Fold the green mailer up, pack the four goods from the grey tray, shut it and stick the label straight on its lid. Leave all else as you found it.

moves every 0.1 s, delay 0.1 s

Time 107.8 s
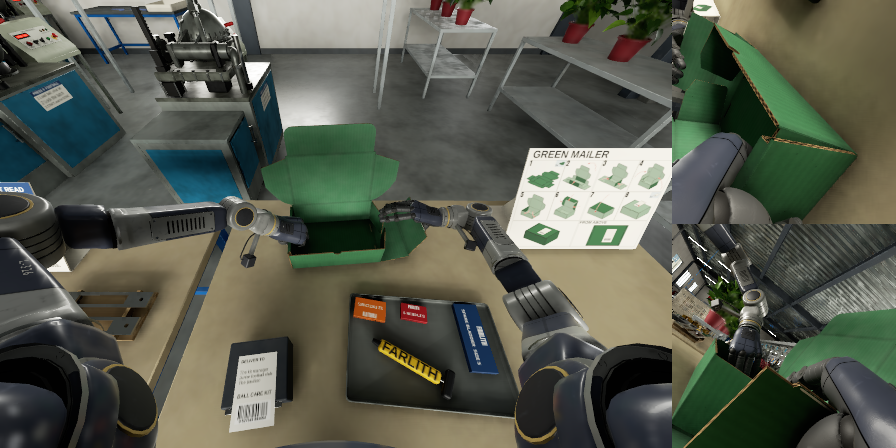C550 R546632357424565504435424503096t515486622i521606624m504606625r487606622l472602603e597603285 L470643351491593536400491498004t515467623i519448624m503448625r488448620l472449609e395557293 E500550

R495489499500500501500
R494489499t501503501
R494489499t501504501
R494489499t501505501
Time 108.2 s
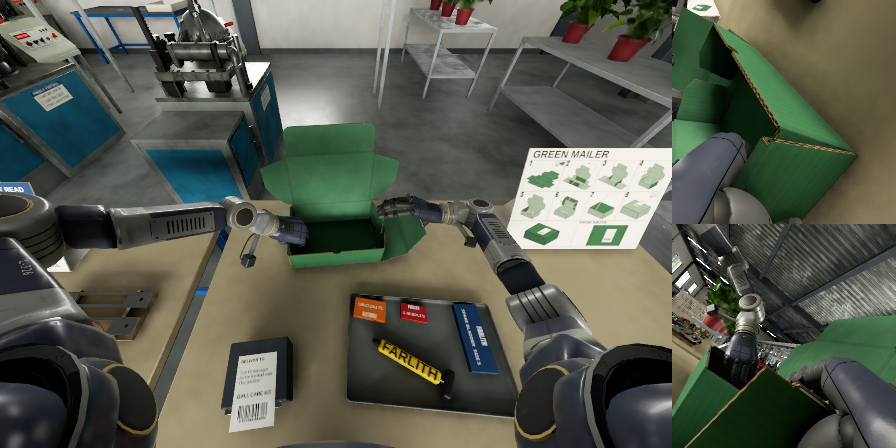C550 R544627357424565504436424504096t515484622i521606624m504606625r487606622l472603603e598604283 L470643351491593536400491498004t515467624i519448624m503448625r488448620l472449609e395557293 E500550

R493489499t501506501
R492490498t501506501
R490491498t501507502
R488492498
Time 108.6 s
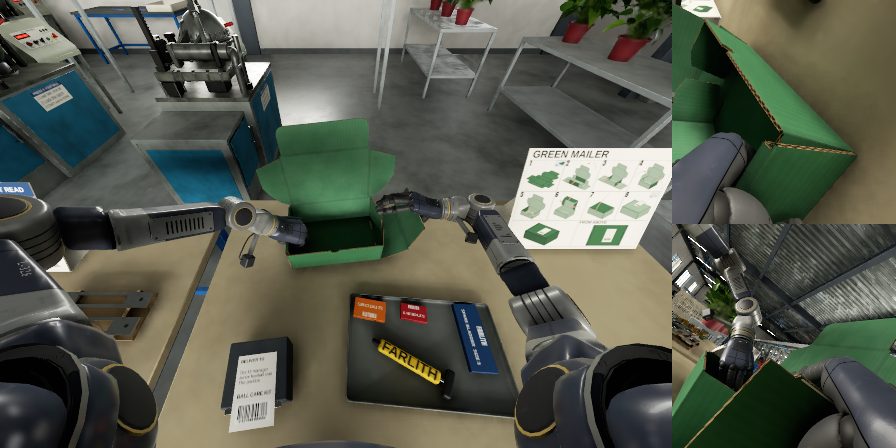C550 R543623357424565504435424504096t514486622i521606624m504606625r487606622l472603603e599604282 L470643351492593536400492498004t515467624i519448624m504448625r488448620l472449609e394558292 E500550

R488492498
R490494497t502508502e501499500 L502503500500500502500
hold
R493499498t503509502
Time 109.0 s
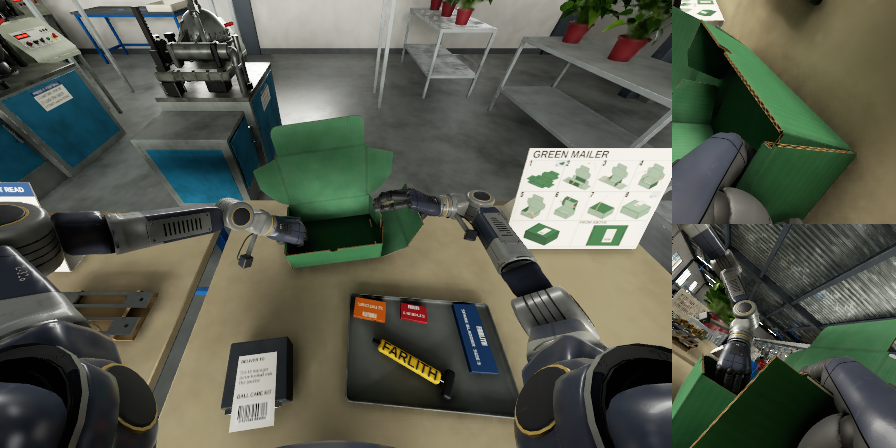C550 R541621357424565504435424504096t513484621i521606624m504606625r487606622l472603603e600603282 L470643351494593537400494499004t515467624i519448624m504448624r488448620l472449609e393559291 E500550

Rt504508502 Lt495473488i501516492m500501499
hold
Rt504507502
hold
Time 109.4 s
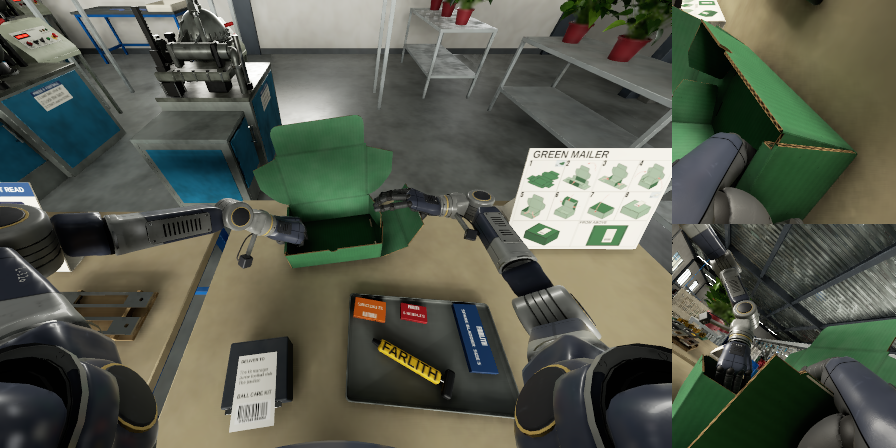C550 R541620357424565504435424504096t514485621i521606624m504606625r487606622l472603603e600603282 L470643351494593537400494499004t515468624i520449624m503448624r488448620l472449609e393560290 E500550

Li500515493
hold
L503503499
Li502518491
L503502500
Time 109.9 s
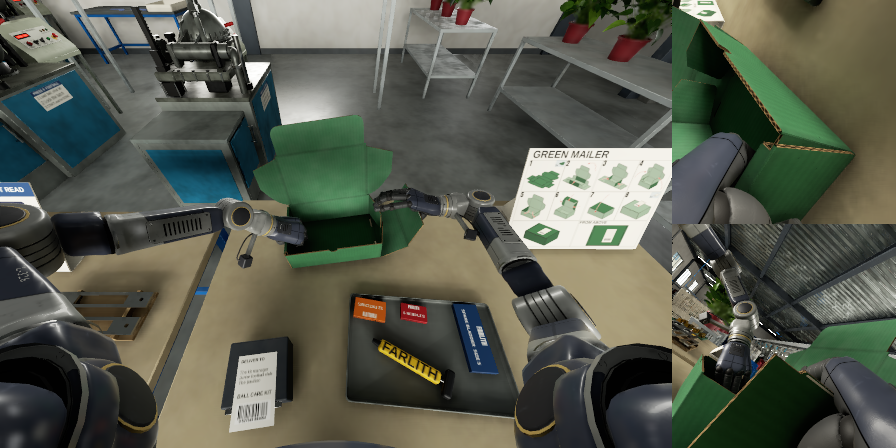C550 R541620357424565504435424504096t515485621i521606624m504606625r487606622l472603603e600603282 L470643350494593536400494499004t513467623i517448624m503448624r488448620l472449609e393560291 E500550

hold
Li500515493
Li499514494
hold
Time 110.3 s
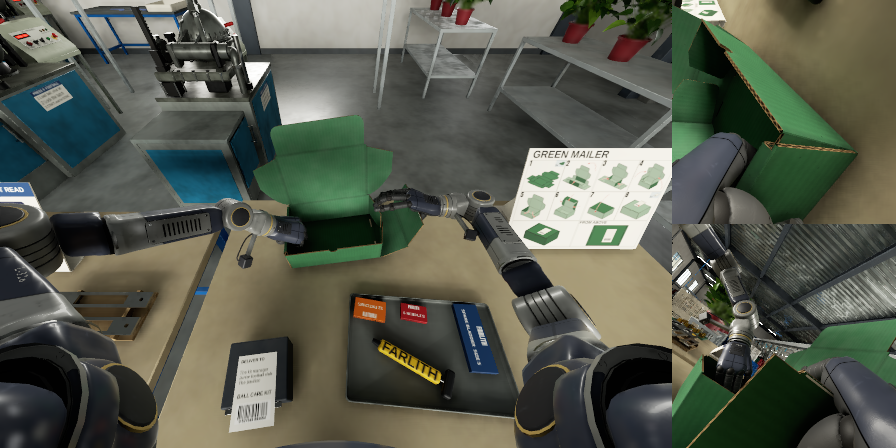C550 R541620357424565504435424504096t515485621i521606624m504606625r487606622l472603603e600603282 L470643351494593537400494499004t515468624i520449624m503448624r488448620l472449609e393560290 E500550

Lt495473488i501516492
Li502518491
hold
Li500515493
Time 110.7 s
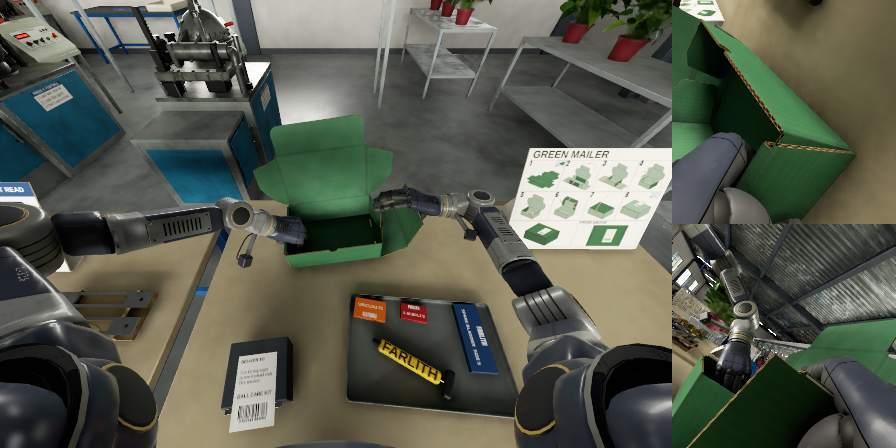C550 R541620357424565504435424504096t515485621i521606624m504606625r487606622l472603603e600603282 L470643351494593536400494499004t514467624i519449624m503448624r488448620l472449609e393560291 E500550

Li498512495
Lt491472487i497509496m501505497
Li497508497
Lt493473488i499513494m501504498
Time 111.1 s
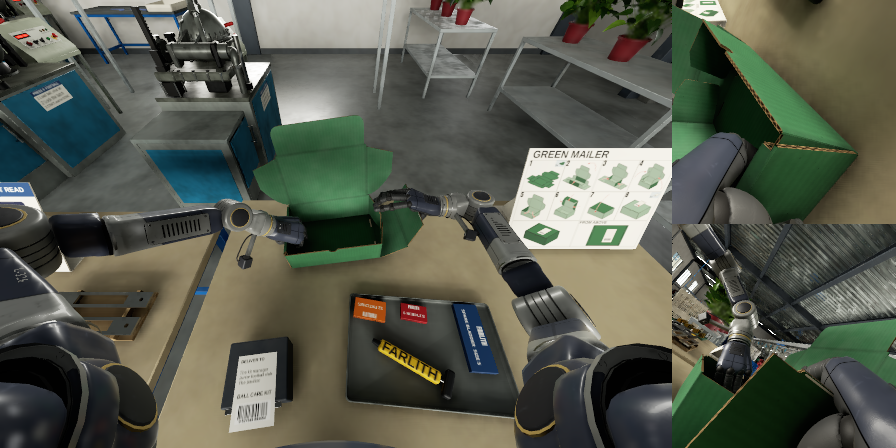C550 R541620357424565504435424504096t515485621i521606624m504606625r487606622l472603603e600603282 L470643351494593537400494499004t514468624i521449624m504449624r488448620l472449609e393560290 E500550

hold
hold
Li501515493
hold
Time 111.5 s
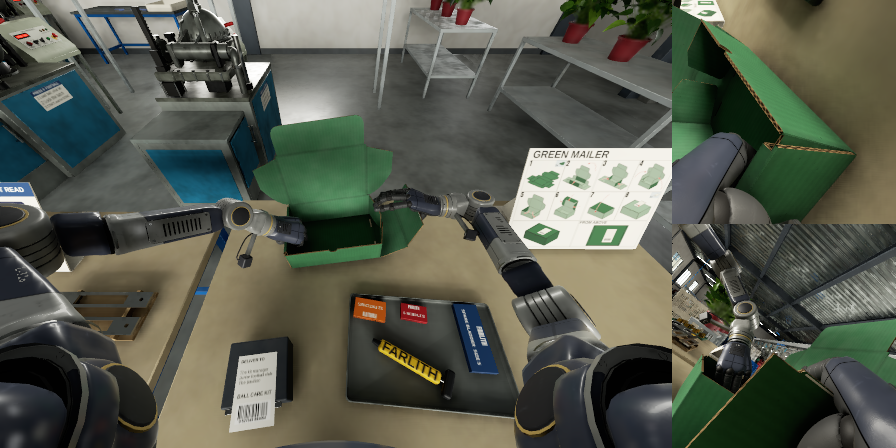C550 R541620357424565504435424504096t515485621i521606624m504606625r487606622l472603603e600603282 L470643351494593536400494499004t513468623i519449624m504449623r488448620l472449609e393560290 E500550

Rt502508502 Li502517492
hold
hold
Lt495473488i501516492
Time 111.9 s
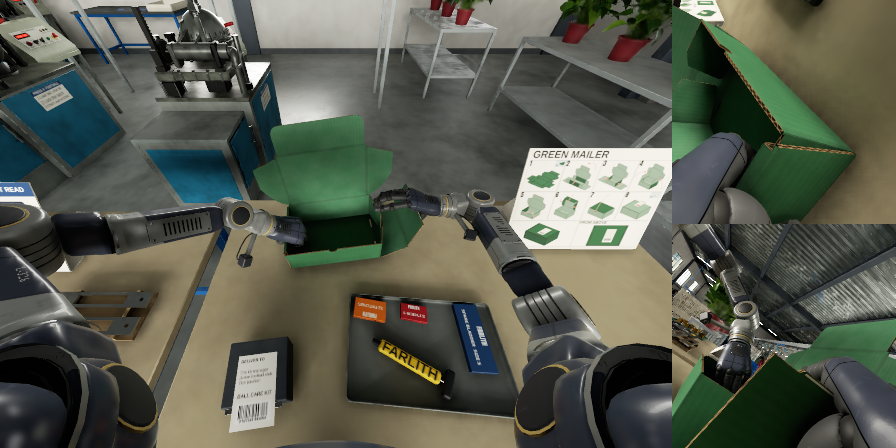C550 R541620357424565504435424504096t515485621i521606624m504606625r487606622l472603603e600603282 L470643351494593536400494499004t513468623i519449624m504449623r488448620l472449609e393560290 E500550

Rt502508502
Li500515493
hold
Li499512495m500503499
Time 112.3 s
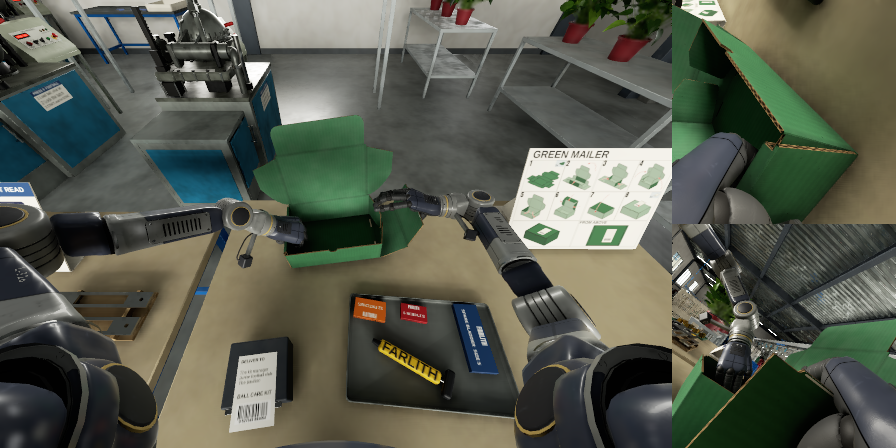C550 R541621357424565504435424504096t515485621i521606624m504606625r487606622l472603603e600603282 L470643351494592538400495499004t515469624i525450624m504450623r488448620l472449609e393560290 E500550

Lt493471488i496504499m500501500
Rt501508502
Li497508496
Lt496472488i498511495m500502499
